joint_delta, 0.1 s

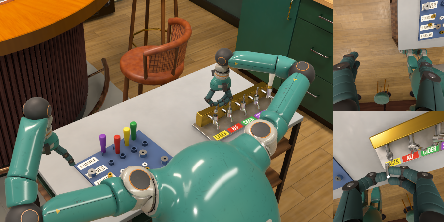R joints 117 94 -90 110 -74 85 -42, 460 -349 161, 0 0 -100, -16 -99 0, 0, tips 0 -11 130, 12 7 132, -12 6 130. L joints 133 124 -75 123 -58 116 -56, 276 421 307, 0 -1 -100, 0 -100 1, 126, tips 0 75 145, 12 -74 147, -12 -74 147. Torso joints 414. Base. Camera -745 634 1335, 67 -41 -62, -50 -87 4

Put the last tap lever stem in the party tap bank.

R488505497498492490490499t500502499i500496498m500500500 B500500500
